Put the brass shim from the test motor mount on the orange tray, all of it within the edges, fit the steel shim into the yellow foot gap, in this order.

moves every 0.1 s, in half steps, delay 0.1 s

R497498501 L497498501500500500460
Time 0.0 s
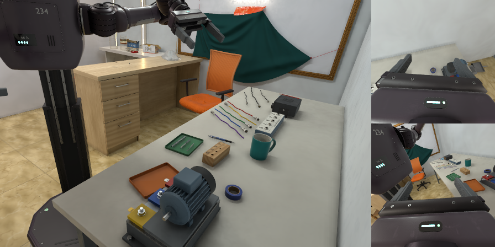C526 R375547401570507571568524430110e265536403 L518515421561550438424513436110e476495538

L494504498500500500460
L488514493501498503460
L476528483502496505500
L467544473504496506500
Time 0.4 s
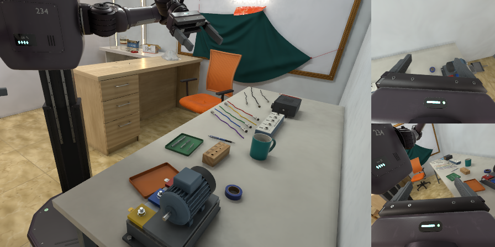C526 R375547401570507571568524430110e265536403 L516517420561551439425512435105e477495536

R497500501 L458560463505494508460
L451570459507492511460
L448574455506492513461
L448574455506492513500
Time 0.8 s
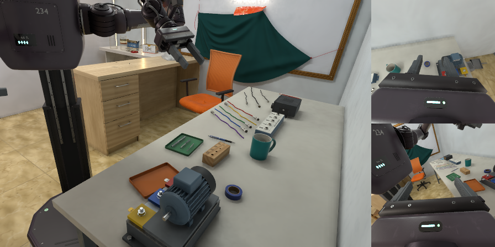C526 R375547401570507571568524430110e265536403 L507531411559558444427510433047e486499523

L457560465505494508500e529542410
L473536480502496505500e514518443
Re503504497 L483518489501496503500e505494468
R498498506 L485514494501498503500e506488472
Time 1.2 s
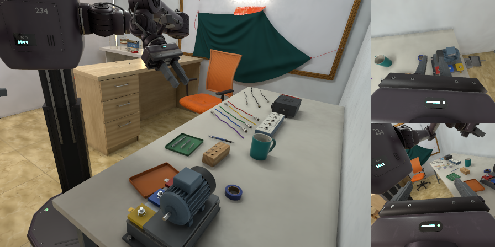C526 R375547401570507571568524430110e265535403 L500543404558563448429507430030e492507506

L484516492501498503500e504488472
L484520490503498503500e503490469
L487520489503498503500e502490471
L487518489501498503500e501492473
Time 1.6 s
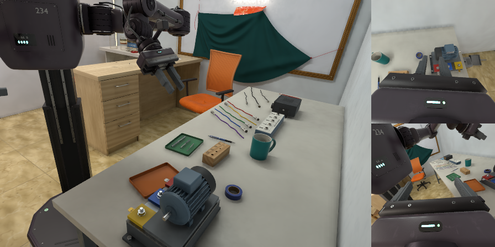C526 R375547401570507571568524430110e265536403 L497547402557565450430507429030e493505501

L475532482502496505500e502488454
L459556468505494510500e500482423
L448572455506492513500e495474404
L447574453507492511500e487468397
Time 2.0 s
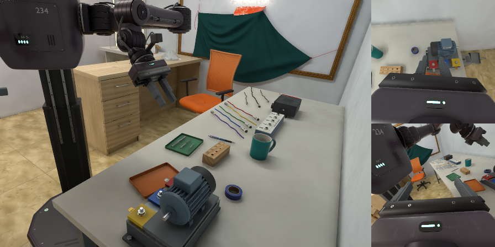C526 R375547401570507571568524430110e265536403 L489559394555570455433504426030e493500485

L446572455507492511500e478462398
L445574458506492513500e469468399
L447572459506492513500e466494402
L447572457507492511500e464512412
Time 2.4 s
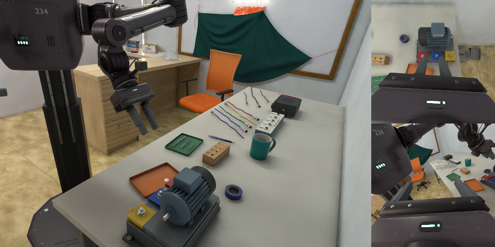C526 R375547401570507571568524431110e265536403 L479574385552576461437503422030e488495468

L448574455504494512500
L451576454504494512500
L456578456507492511500
L465580457505494510500
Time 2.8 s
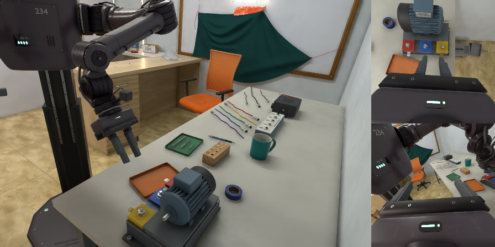C526 R375547401570507571568524430110e265536403 L468591374547582468442501419030e480500450

L478578460503496510500
L494572470502496507500
L503556480
L509536488
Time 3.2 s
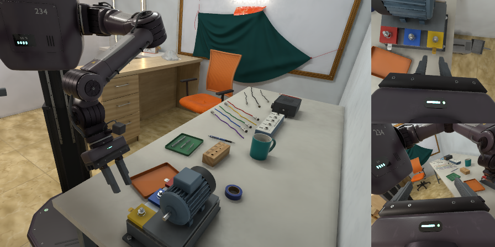C526 R375547401570507571568524430110e265536403 L464608366543586472445500416030e472509439

L508518495
hold
hold
L501498503
hold
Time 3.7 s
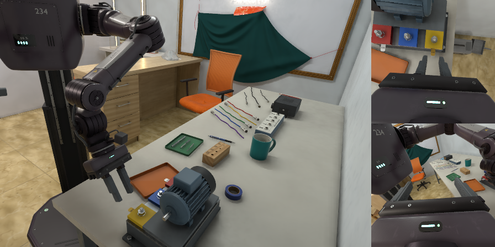C526 R375547401570507571568524430110e265536403 L466611364543586471445500417030e471512438

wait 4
L501498504
L500496506
hold
hold
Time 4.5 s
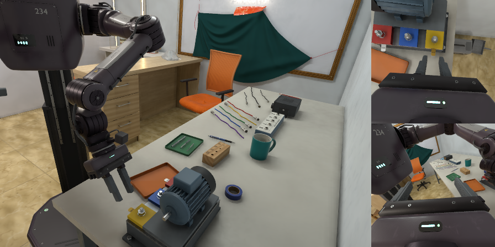C526 R375547401570507571568524431110e265536403 L466611365543586472445500417030e471512438

L502500501
L504506499
L507514498502500501500
L513524494
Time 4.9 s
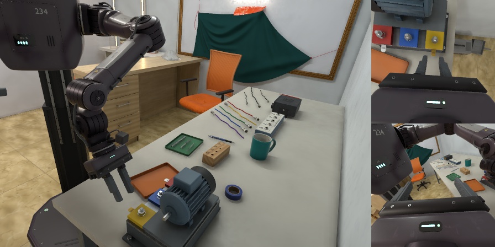C526 R375547401570507571568524430110e265536403 L466612365543586471445500417030e471513438

L516530491
L515528493500502500500
L512524496
L510518497
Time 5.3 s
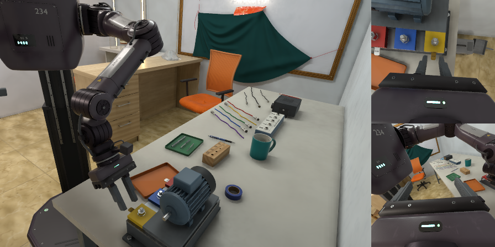C526 R375547401570507571568524430110e265536403 L469618363543586472444501417030e469516437

L507512498
hold
L502500501
L501498503499500502470
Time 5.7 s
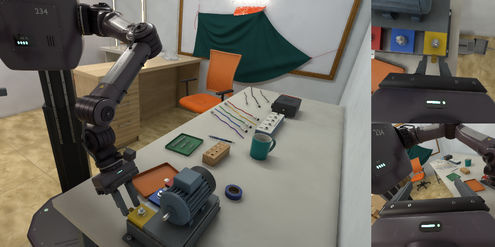C526 R375547401570507571568524430110e265536403 L471621362543586472444501417030e468518437

hold
L499498502
hold
hold
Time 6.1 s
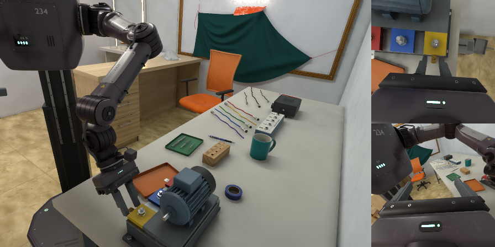C526 R375547401570507571568524430110e265536403 L471621362542586472444500417024e469518437

hold
hold
hold
L490498509
L479498518
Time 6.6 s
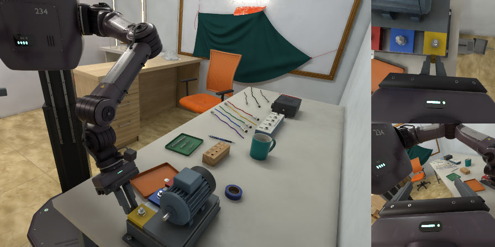C526 R375547401570507571568524430110e265536403 L471621361542586472444500417013e469518437

L465498526
L456498533
L452498538
L454498538
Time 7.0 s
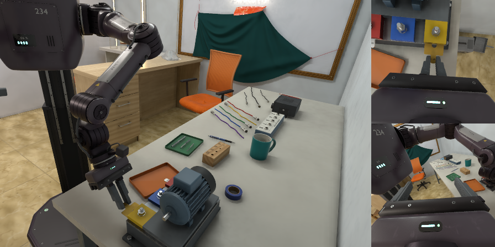C526 R375547401570507571568524431110e265536403 L464621366542586472444500417013e469518438

L468500548500502500500
L489504560502506501500
L518508573505512504500
L541510581504514506500e557480566
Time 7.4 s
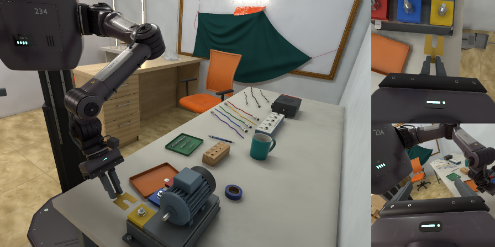C526 R375547401570507571568524431110e265536403 L457622377541586471442501418013e472518441

L549510586504516506500e557476576
L549510586504516506500e553484588
L549510586506516507500e551496604
L548510584506516507500e543504614
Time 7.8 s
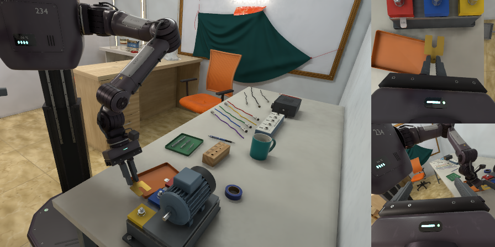C526 R375547401570507571568524430110e265536403 L468624397533589470432501427013e488514464

L543508575504514506500e530504605
L538506565503512503500
L525504548501508503500
L515502529501506503500
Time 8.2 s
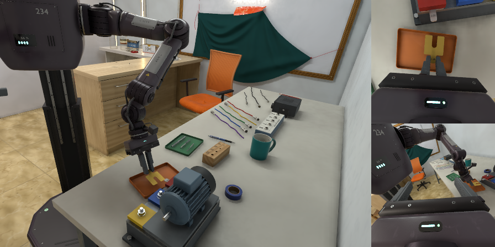C526 R375547401570507571568524430110e265536403 L477626413527592470425501434013e493514484

L508500514
L501500504
hold
hold
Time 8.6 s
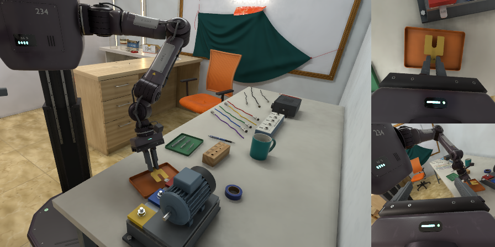C526 R375547401570507571568524431110e265536403 L478627415525592470424500436013e493513486

hold
L499504502
L499512502
L497518501499500497500
L497518501
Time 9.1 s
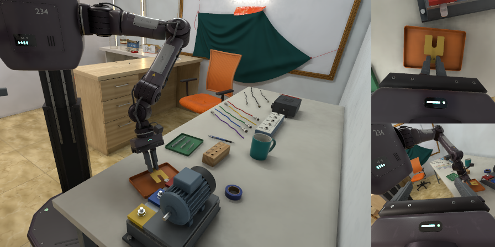C526 R375547401570507571568524430110e265536403 L478628415525592470424500435013e493514485

L497514501
L497510501500498500512
L499504502
hold
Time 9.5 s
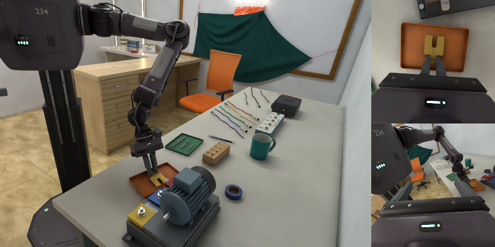C526 R375547401570507571568524430110e265536403 L478632415526592470424501435013e492516483

hold
hold
hold
L499488502
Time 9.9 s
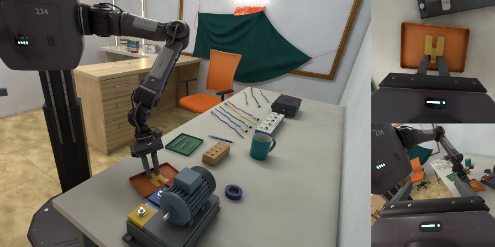C526 R375547401570507571568524430110e265536403 L478632415526592470424501435025e492516483

L500476500500500500505
L502458494501498503500
L506448489506496507500
L515456476510490512500
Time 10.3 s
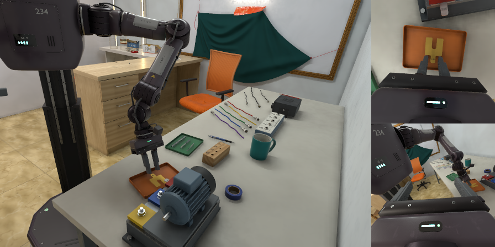C526 R375547401570507571568524430110e265536403 L479625414525592471425500434029e493513486

L521470465515484516500
L523478460518482520500
L524482458518484520500
L525482460518484520500
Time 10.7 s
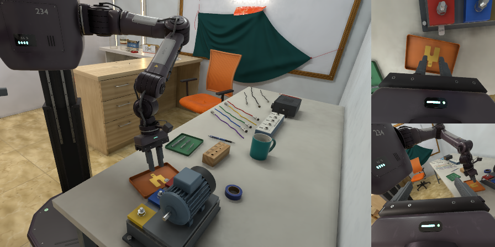C526 R375547401570507571568524430110e265536403 L483620407517597483432499427030e492511479

L525482462517482519500
L522488463515484516500
L520498469512488513500
L519512477506494507500
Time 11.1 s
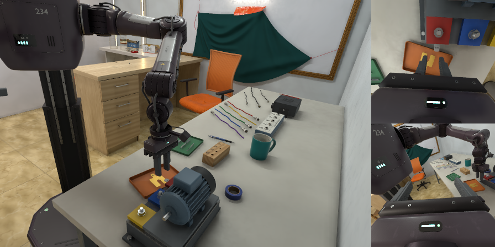C526 R375547401570507571568524430110e265536403 L488617398504600497442500419030e489511466

L515524488501498503500
L510524495500500500500
L506518500
L502508501
